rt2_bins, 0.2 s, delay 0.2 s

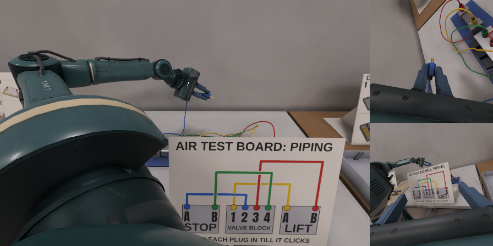R 352 -298 335, 20 98 -10, 96 -21 -16, 110. L 468 496 211, 78 -23 -58, -62 -25 -74, 17. Base. Head 55 40. Camera 77 70 543, 43 63 -64, 82 -57 0

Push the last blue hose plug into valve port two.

0 128 128 128 128 128 128 0 120 115 132 163 118 91 255 128 128 128 128 128
